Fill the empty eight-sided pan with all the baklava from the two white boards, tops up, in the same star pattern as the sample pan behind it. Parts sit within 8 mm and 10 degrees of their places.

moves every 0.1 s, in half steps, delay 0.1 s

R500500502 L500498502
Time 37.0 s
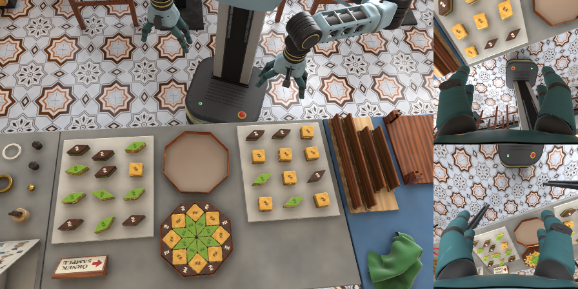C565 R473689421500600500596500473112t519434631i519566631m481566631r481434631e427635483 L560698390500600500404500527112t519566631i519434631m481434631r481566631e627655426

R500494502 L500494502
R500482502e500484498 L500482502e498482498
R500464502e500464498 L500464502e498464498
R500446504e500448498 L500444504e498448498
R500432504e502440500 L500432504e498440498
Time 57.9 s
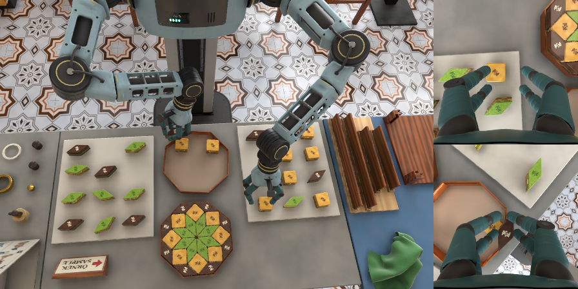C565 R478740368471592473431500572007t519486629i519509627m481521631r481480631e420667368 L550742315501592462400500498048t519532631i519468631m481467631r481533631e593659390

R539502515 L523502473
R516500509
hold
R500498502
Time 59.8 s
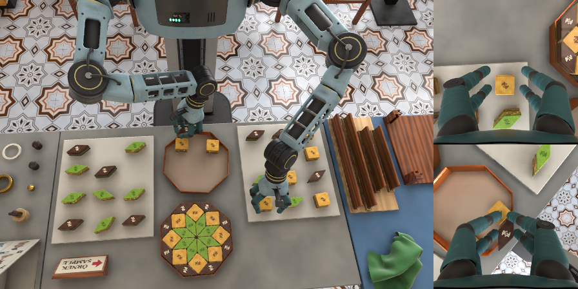C565 R485741371471592474432500573007t519486629i519509627m481521631r481480631e429670368 L554744309501592461400500497049t519533631i519467631m481467631r481533631e591660389

R498544502 L500526502
R498540502 L498522502
R498528502 L498516502
R498518502 L498510502t500494500i500506500m500506500r500494500
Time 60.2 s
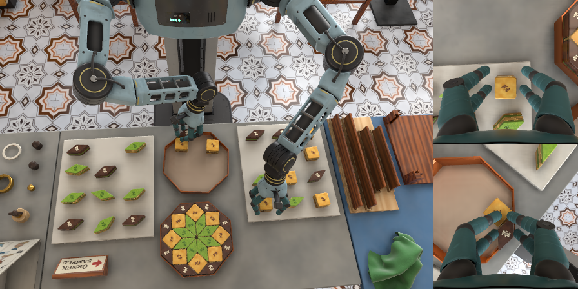C565 R485748371471592474433499574007t519486629i519509627m481521631r481480631e431673368 L554748309501592461400500497050t519533631i519467631m481467631r481533631e590662388

Rt500497501i500504502m500492498r500507498 L498506502t500488500i500512500m500512500r500488500
R498504502t500492501i500511503m500500499r500500499 Lm500512500
Rt500489502i500516504m500505500r500495500 Lt500497499i500505499m500505499r500495499
Rt500491501m500505500r500495500 Lt500499499i500506498m500508498r500492498
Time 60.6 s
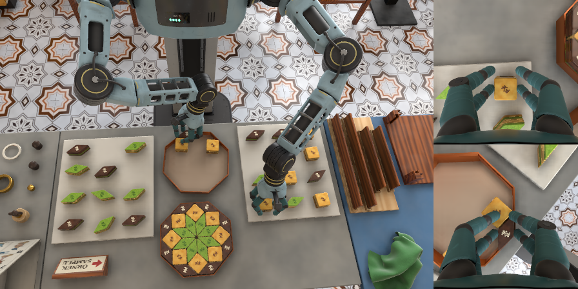C565 R485750371471592474433500574017t519482630i519515629m481522631r481479631e431674369 L554749309501592461400500497030t519522631i519477631m481472632r481527631e590663388

R498494502t500494501m500505500r500495500 L498492502t500497498i500508497m500513496r500487496
R498484502m500502500r500497500 L498480502
R500470502r500499500 L498462502r500488497
R496462500 L496448504
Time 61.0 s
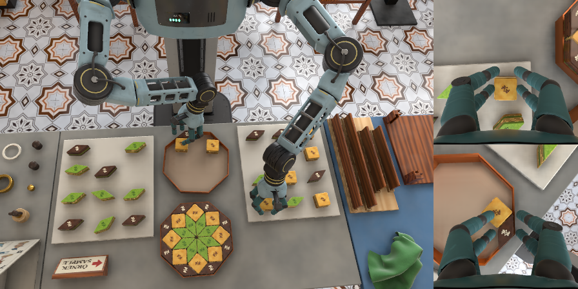C565 R485749371471592474433500574035t519474631i519525631m481526631r481474631e431674369 L554748309501592461400500497020t519520629i519483628m481473631r481527631e590662388

R482462497 L482448513
R460468491 L461454523
R433476482500498500500 L431468537500502500500
R409484475500496500500 L408478549
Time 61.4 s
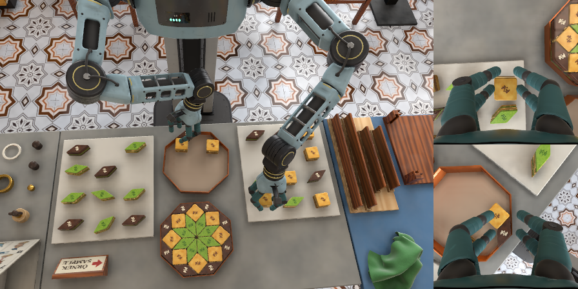C565 R482743370471592474433500574036t519474631i519525631m481526631r481474631e428671368 L550741311501592461400500497019t519520629i519485628m481473631r481527631e592659389

R393490472 L392488558500504500500
R387494472500496500500 L386492562500504500500
R387498472500496500500 L386498562e457498472
R387500472500494502500 L386500562502504500500
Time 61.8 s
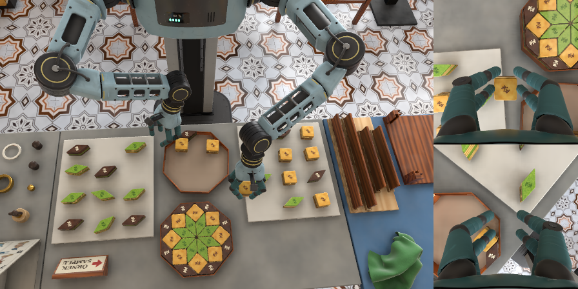C565 R465741365473592473431500572036t519474631i519525631m481526631r481474631e411666370 L534739320500592461400500499019t519519629i519485628m481473631r481527631e589658387

R389504470e402466546 L390504562502504500500
R395506472498496502500 L394506560500504500500
R415506477498496500500 L414506551500504500500
R437504486 L435506538
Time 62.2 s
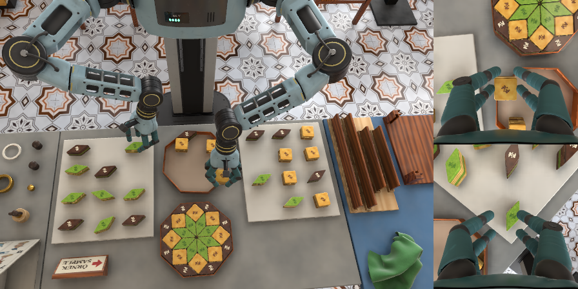C565 R448742360473592472429500570036t519474631i519525631m481526631r481474631e395661377 L516739330500592461400500501019t519519629i519485628m481473631r481527631e581658382

R464502493 L463502521
R484500499500500502500
R496500500 L496500504
hold
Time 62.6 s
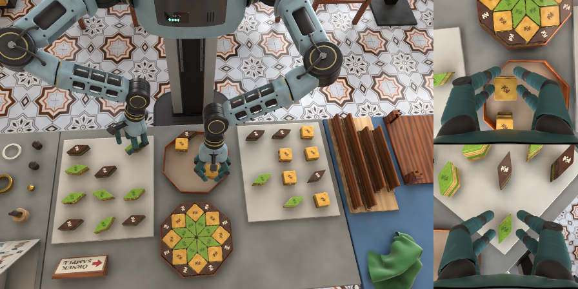C565 R442743358473592472428500569036t519474631i519525631m481526631r481474631e388659382 L509740333500592461400501502019t519519629i519485628m481473631r481527631e576659380

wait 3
R502498502
R504498502 L504500502
hold
hold
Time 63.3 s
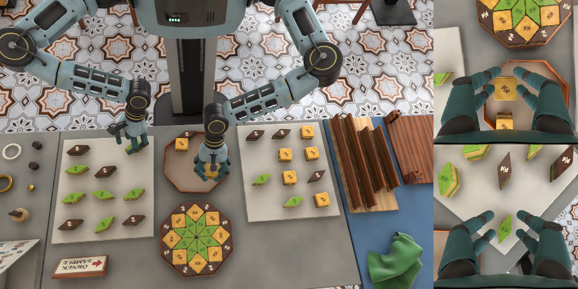C565 R442743358473592472428500569036t519474631i519525631m481526631r481474631e388660382 L509740333499592461400500502019t519519629i519485628m481473631r481527631e576660380

hold
hold
R500506500t500499500i500502500m500501500r500499500 L502504504500496500500
R500514500500502500500 L502512504500494500500
R500522500 L502526504500494500500
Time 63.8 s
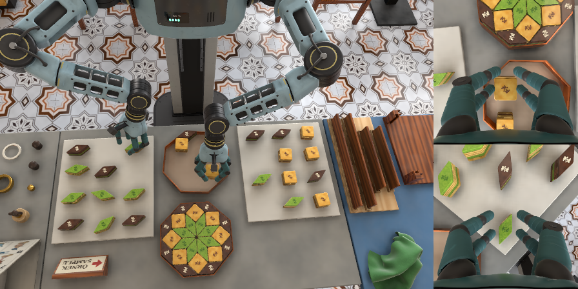C565 R442743358473592472428500569037t519473631i519526631m481526631r481474631e388660382 L510741333500592461400500501019t519519629i519485628m481473631r481527631e576660380

R500528502 L500540502
R500526502 L500542502
R500522502 L500540502
R500516502 L502528502
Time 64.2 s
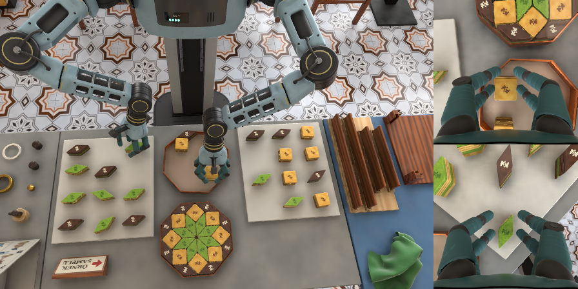C565 R442748358473592472429500570038t519473631i519527631m481527631r481473631e389662381 L510747333501592461400500499019t519519629i519485628m481473631r481527631e574663380

R502510502t500506500i500494500m500495500r500505500 Lm500512497
R502506502t500512500i500488500m500489500r500511500 L502508502t500503501i500496501m500508498r500492498
R500504502i500488500r500511500 L502504502t500509502i500488503m500500499r500500499
Rt500502500i500496499m500497500r500503500 Lt500512502i500484503m500495500r500505500
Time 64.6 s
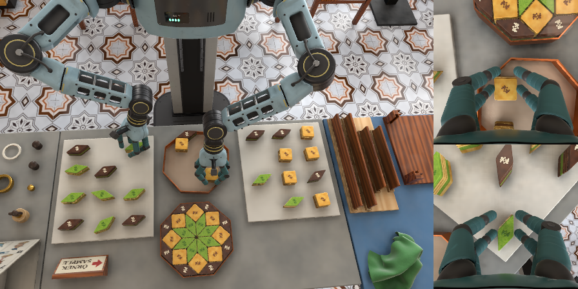C565 R442749358473592472429500570024t519480631i519521631m481522631r481478631e390663381 L510750333501592461400500499021t519521629i519483628m481473631r481527631e574665380

R500500502t500501499i500495498m500494498r500506498 Lt500510501i500486502m500495500r500506500
R500492502t500503498i500492496m500489496r500511496 L500492502m500495501
R500482502t500505497i500491496m500488495r500512495 L500484502m500497500
R500464502t500504498m500489496r500512496 L500470502m500499500r500501500
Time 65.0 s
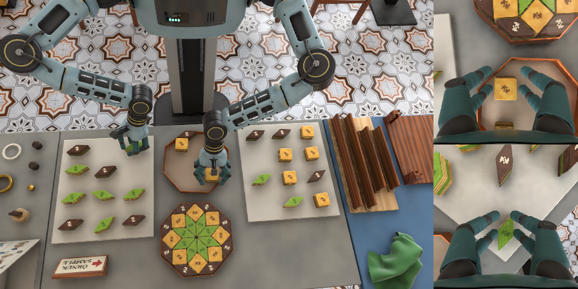C565 R442749358473592472429500570013t519484630i519513629m481520631r481479631e390663381 L510750333501592461400500499047t519532631i519469631m481468631r481532631e574665380

R504450502i500497499 L502462502
R518448497 L516462501500508500500
R538456489 L536466499500518500500t500495500i500505500m500505500r500495500
R565468480 L562476498500530500500
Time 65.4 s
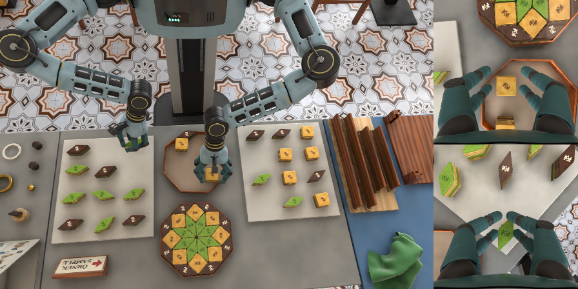C565 R443742358473592472429500570006t519487628i519509627m481520630r481479631e388660382 L511744333500592461400500501048t519532631i519468631m481467631r481533631e575662380

R589480471500502500500e580498447 L584484495500540500500m500505500e579468539
R605488466 L598490494500548500500i500503500m500504500r500497500
R611492466500502500500 L602494496500552500500t500495499i500509498m500509498r500491498
R611496466 L602498498500552500500t500498500i500503500m500503500r500497500
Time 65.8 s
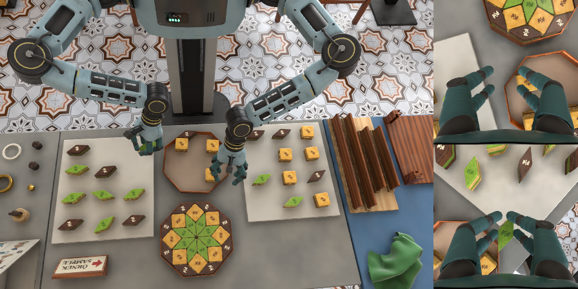C565 R457739353472592473429500571005t519487628i519509627m481520630r481479631e399660374 L524742332491592462403501524038t519527631i519473631m481473631r481528631e587658385

R609498468500502498500 L602500496500552500500t500500501i500499500m500499500r500500501
R607502466498502498500 L600502496500552500500t500502501i500496501r500503501
R603504468498502498500 L596504496500550500500
R585506475 L580504497500540500500
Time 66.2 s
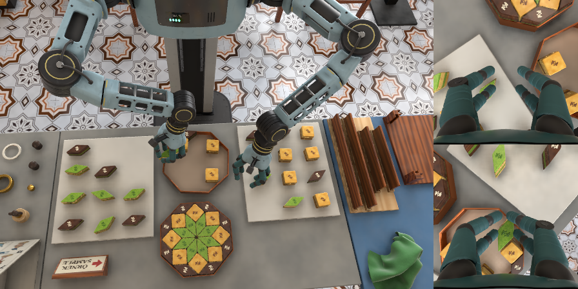C565 R474739347472592473430499572005t519487628i519509627m481520630r481479631e416662368 L540742332481592466414500551036t519526631i519474631m481474631r481526631e599655395

R561504482 L558504498500530500500
R534504489 L532502501
hold
hold
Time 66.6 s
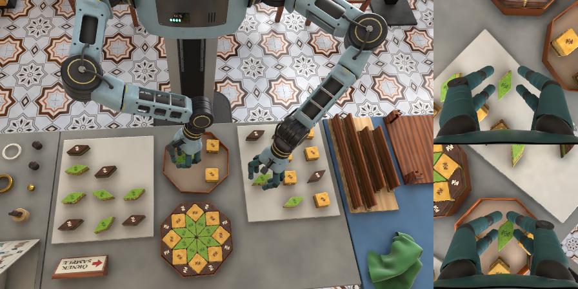C565 R485740344472592473431499572005t519487628i519509627m481520630r481479631e427664367 L549743331475592470423500564037t519527631i519473631m481473631r481527631e604655401

hold
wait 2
R498498502500502500500
R498498502
L496500502
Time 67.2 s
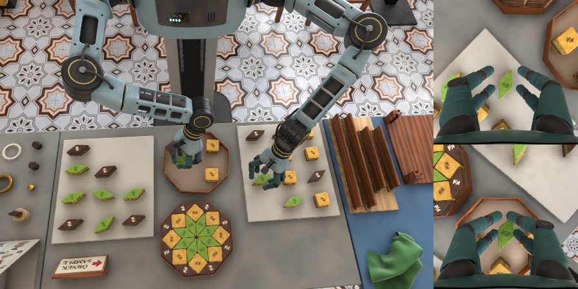C565 R485740344472592473431500572005t519487628i519509627m481520630r481479631e428665367 L550743331475592470423500564037t519527631i519473631m481473631r481527631e604655401

hold
hold
hold
R498504502 L498504500
R500512502 L498512500
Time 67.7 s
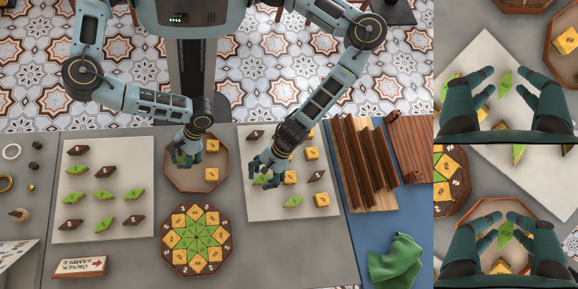C565 R485740344472592473431500572005t519487628i519509627m481520630r481479631e428665367 L549743331475592470423500564037t519527631i519473631m481473631r481527631e604655401

R500528502 L498522500500498500500
R500540502 L500528502e487506484
R498544502 L500526502e490508488
R496540502 L498522502e492508490
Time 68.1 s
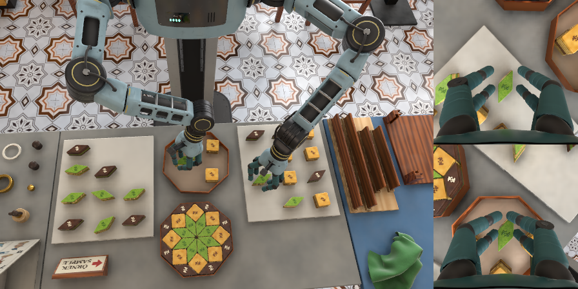C565 R485745344472592473431500573005t519487628i519509627m481520630r481479631e429667367 L549747331475592470423500564037t519527631i519473631m481473631r481527631e603656400

R496528502 L498516502e492508490
R498518502 L498510502t500494500i500506500m500505500r500494500
R498510502t500497501i500504501m500493498r500507498 L498506502t500488500i500512500m500511500r500488500
Rt500491502i500512503m500500499r500500499 Lm500511500
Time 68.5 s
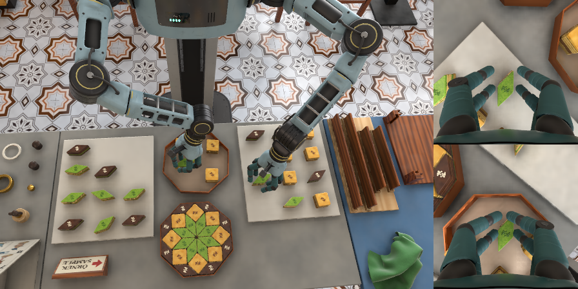C565 R485749344472592473431500572005t519487628i519509627m481520630r481479631e430669367 L549749331475592470423500563033t519524631i519475631m481475631r481525631e602657399

Rt500488503i500516504m500505501r500495501 Lt500497499i500504499m500504499r500496499
Rt500490502i500514503m500505501r500495501 L498498502t500499498i500505498m500507498r500493497
R498492502m500505501r500495501 L498492502t500496497i500508496m500512495r500488495
R498484502m500503500r500497500 L498480502
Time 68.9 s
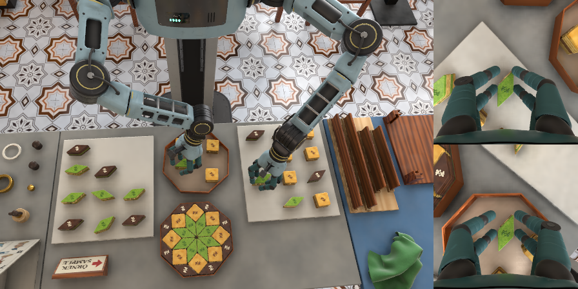C565 R485750344472592473431500572031t519476631i519523631m481524631r481475631e430670368 L549750331475592470423500563016t519517630i519484630m481479631r481521631e602657399

R498470502m500501500r500499500 L498462502m500512496r500488496
R496462500 L494450502t500499500
R482462491500498500500 L480448511500502500500i500501500
R465468479500496500500 L459456520500504500500
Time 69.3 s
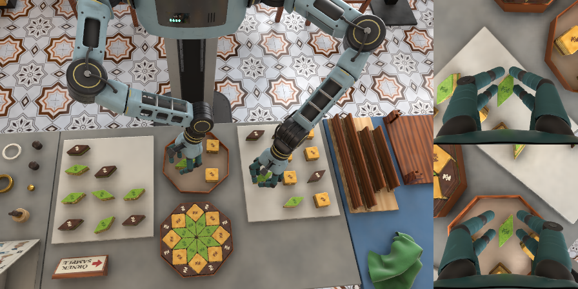C565 R485746344472592473431500572035t519474631i519525631m481526631r481474631e429668367 L549744331475592470423500563006t519512628i519491627m481479631r481520631e603655400

R439476460500494500500 L429468533500506500500
R418484447500494500500 L404478544500506500500
R404490437500494500500 L388486550500508500500
R398494434500494500500 L382492554500508500500
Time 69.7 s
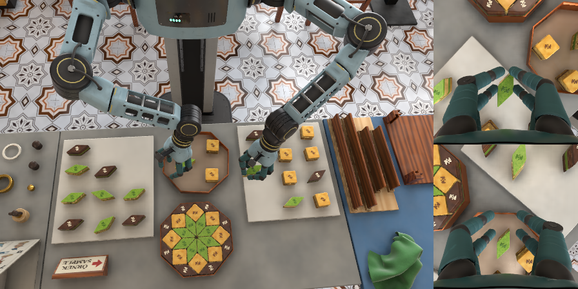C565 R475742337473592472429500570035t519474631i519525631m481526631r481474631e421664367 L538739336474592470425500566005t519513629i519491627m481479631r481520631e602653399

R396496434500492500500e431480517 L382498556500510500500e454500450
R397498432498492500500e437482518 L382500556500510500500
R400502434498492500500e443488520 L384504554500510500500
R404506437498494500500e451494520 L390506552500508500500
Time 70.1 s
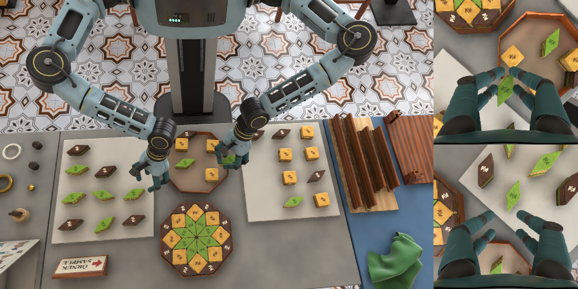C565 R459742326474592471426500567035t519474631i519525631m481526631r481474631e410661370 L519739344474592472428501569005t519513629i519491627m481479631r481520631e596653392

R420506449 L410506543500506502500
R441504462498496500500 L433504532500504502500
R467502479 L463502521
hold
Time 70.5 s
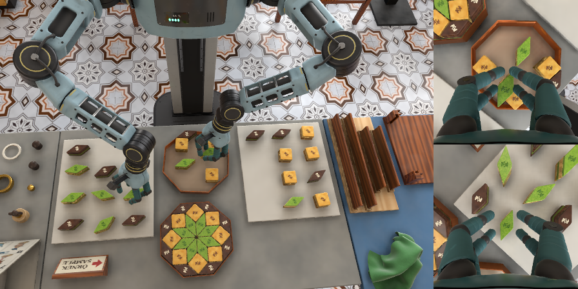C565 R446743317475592471424500565035t519474631i519525631m481526631r481474631e402660373 L505740351472592473430500572005t519513629i519491627m481479631r481520631e587655385

hold
R500498502500500502500
hold
L500500502
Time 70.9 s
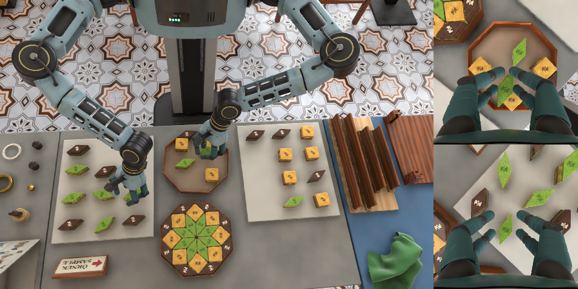C565 R445743317475592470424500565035t519474631i519525631m481526631r481474631e402660373 L503740351472592473430500572005t519513629i519491627m481479631r481520631e585656384

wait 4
L502500502
hold
hold
R500506502t500499500i500502500m500501500r500499500 L500504502
R500514502500498500500 L500512504
R500524500 L500528504500498500500
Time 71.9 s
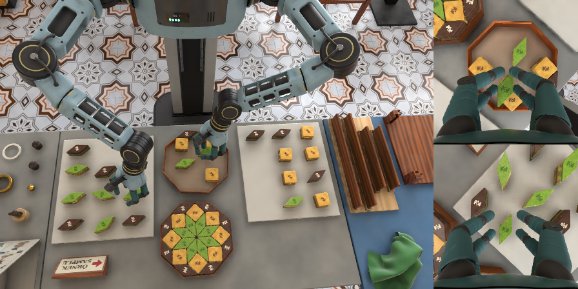C565 R445743317475592470424500565035t519474631i519526631m481526631r481474631e402660373 L504740351472592473430500572005t519513629i519491627m481479631r481520631e585656384

R500528502t500499500 L500540504
R500528502 L500544502
R500522502 L502540502
R500516502 L502528502
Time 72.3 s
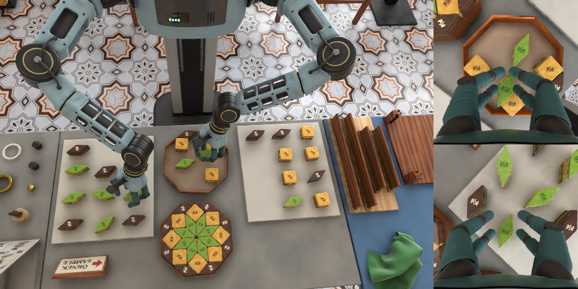C565 R445747317475592470423500564038t519473631i519527631m481527631r481473631e403662373 L503746352472592473430500571005t519513629i519491627m481479631r481520631e584659384

R500510502t500506500i500494500m500494500r500506500 L500516502
Rt500512500i500488500m500488500r500512500 L500508502t500503500i500496501m500508497r500492497
R500504502i500488500r500512500 L500504502t500509502i500489503m500500499r500500499
Rt500503499i500495499m500495499r500506499 Lt500512502i500484503m500495500r500505500
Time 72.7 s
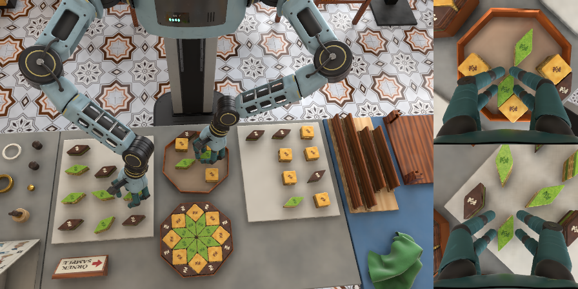C565 R445750316475592470423500564029t519478631i519523631m481523631r481477631e404664373 L504750351472592473430500571006t519513629i519491627m481479631r481520631e583662384

R500500502t500502498i500494497m500491496r500509496 Lt500510502i500486503m500495501r500506501
R500492502t500503498i500492496m500487495r500513495 L500492502t500506501m500495501r500506501
R500480502t500504498r500513495 L500484502m500498501r500503501
R500462502 L500470502m500499500r500501500
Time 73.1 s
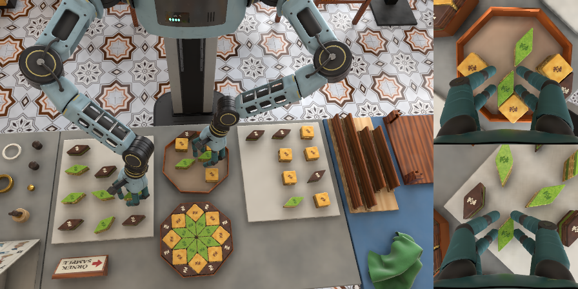C565 R445750317475592470423500564014t519484630i519514629m481521631r481479631e404664373 L504750352472592473430500571033t519525631i519476631m481475631r481525631e583662384

R504450504i500498499 L502462504500502500500
R516448509500494500500 L514462509500508500500
R533456517500486500500 L529468517500516500500
R557468526500476500500 L551478530500528500500
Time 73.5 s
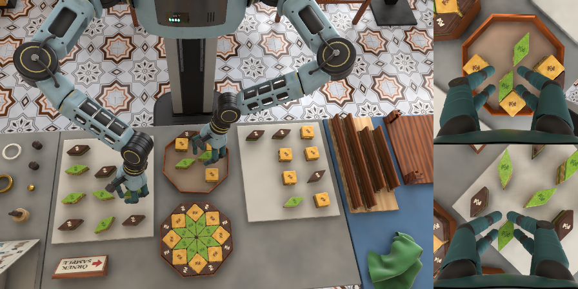C565 R446743317475592470423500564007t519487628i519509627m481520631r481480631e402661373 L504745352472592473431500572035t519526631i519474631m481474631r481526631e585659385

R579480535500468500500 L569486539500536500500e564466544
R594488543500462500500 L582490545500542500500e572472557
R598492544500460500500 L588494549500546500500e575486569
R598494546500458500500 L588496551502546500500e575500579
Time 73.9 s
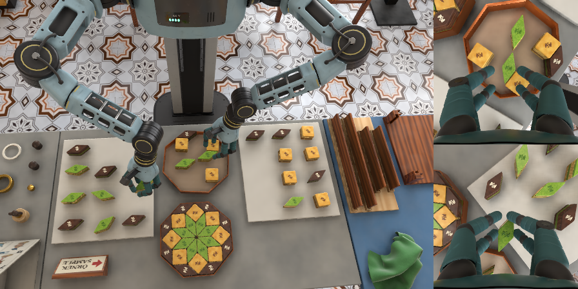C565 R457739321480592466414500551006t519487628i519509627m481520631r481480631e404659372 L514742357468592478444500583035t519526631i519474631m481474631r481526631e595654391

R598498546500458500500 L588500551502546500500e573508587
R598500546500458498500e549498484 L586500551502546500500e567514590
R598502546500458498500 L586502551500548500500e555520592
R598504544500458498500 L586504551500548500500
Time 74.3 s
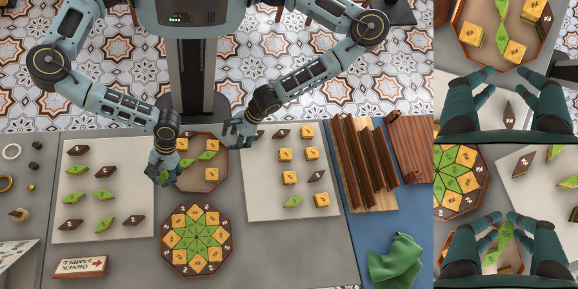C565 R473739329488592462404500529006t519487628i519509627m481520631r481480631e411659369 L528741365463592487467500595035t519526631i519474631m481474631r481526631e607654405

R592506543500460500500 L584508549500546498500
R575506535500468500500 L568506542502536498500
R553504528500478500500 L549506530502526498500
R531502517502486498500 L529504519502516500500
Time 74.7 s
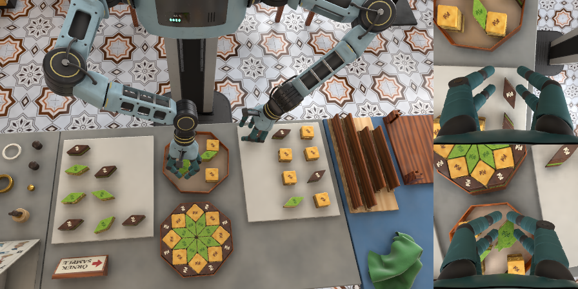C565 R489740335497592461400500508006t519487628i519509627m481520631r481480631e420660367 L541742373461592496492501600035t519526631i519474631m481474631r481526631e614656419

hold
hold
hold
hold
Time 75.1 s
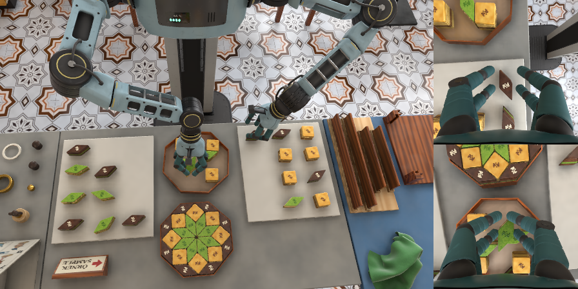C565 R493740337499592461400500502006t519487628i519509627m481520631r481480631e422660367 L545743375460592499498500600035t519526631i519474631m481474631r481526631e615657423

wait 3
R496498502
L498498500
R496498502
hold
hold
R498500502 L498500502t500501500i500499500m500499500r500501500
R498506502 L496506502500500498500
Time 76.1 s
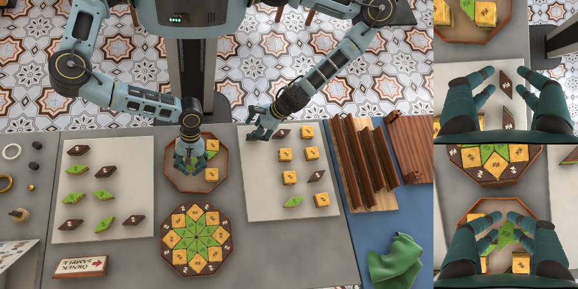C565 R492740337500592461400500502006t519487628i519509627m481520631r481480631e422660367 L545743375461592500499500600035t519526631i519474631m481474631r481526631e615657423

R498514500498502500500 L496514502
R498528500 L498522502i500499500
R498540500 L498528502
R498544502500500500500 L498526502
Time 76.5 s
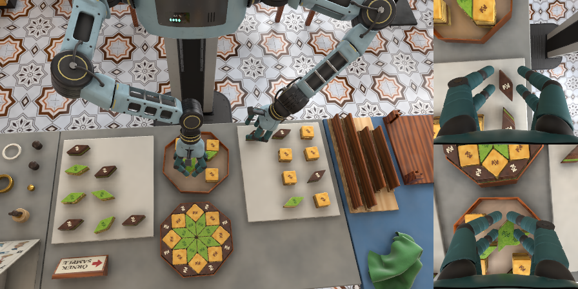C565 R492743337499592461400500502006t519487628i519509627m481520631r481480631e423661367 L545745375461592500499500600037t519527631i519473631m481473631r481527631e615657421

R498540502 L498522502e496514492
R498528502 L498516502e498512496
R498516502 L498510502t500494500i500506500m500506500r500494500e498508496
R498508502t500497501i500504501m500492497r500508497 L498506502t500488500i500512500m500512500r500488500e500506500
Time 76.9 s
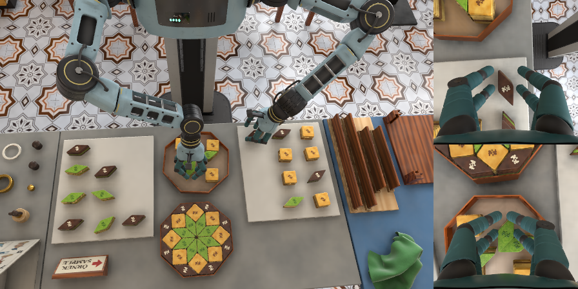C565 R492749337499592461400500502006t519487628i519509627m481520631r481480631e424665367 L545749375461592500499500600037t519527631i519473631m481473631r481527631e614659420

R498504502t500492502i500511503m500499499r500500499 L498504502m500512500r500488500e498504496
Rt500488503i500516504m500505500r500495500 Lt500497499i500506499m500506499r500494499
Rt500490502i500514503m500506500r500495500 Lt500498498i500507497m500509496r500491496
R498492502r500495500 L498492502t500497498i500509496m500513495r500487495
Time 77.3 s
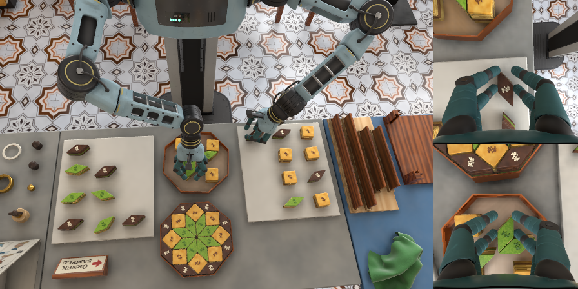C565 R492750337499592461400500502026t519478631i519520630m481523631r481477631e424666367 L545750375461592500499500600017t519517631i519484631m481479632r481521632e614659420

R498484500r500497500 L498480502t500496498r500487495
R498470500m500501500r500499500 L498462502i500505498
R496462500500502500500 L496450500
R484462491500508500500 L488450490500492500500
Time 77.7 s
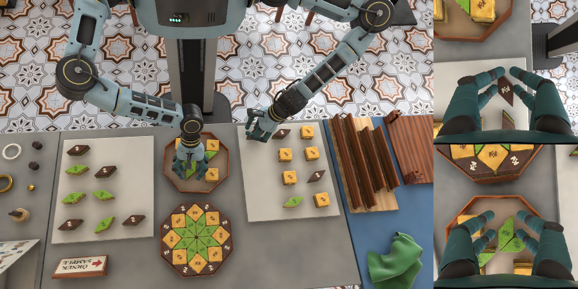C565 R492747337499592461400500502035t519474631i519526631m481527631r481474631e424665367 L545746375461592500498500600005t519513628i519491628m481479631r481520631e615659421

R465468471500516500500 L477456475500484500500
R442476448500526500500 L462470455500474500500
R421484431500536500500 L450480438500464500500
R407490419500542500500 L441488428500458500500
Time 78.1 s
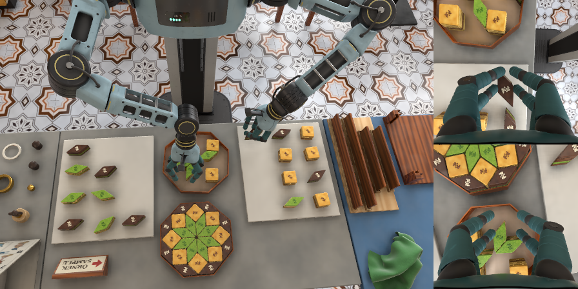C565 R487742332496592461401500512036t519474631i519526631m481527631r481474631e421662367 L541740370462592496489500599005t519513628i519492627m481479631r481520631e614657420

R403494415500546500500 L435490424498456500500
R403494415498546500500 L435494424498454500500
R401496416498546500500 L435496424498454500500
R401500418498546500500 L437500426498454500500e445502424
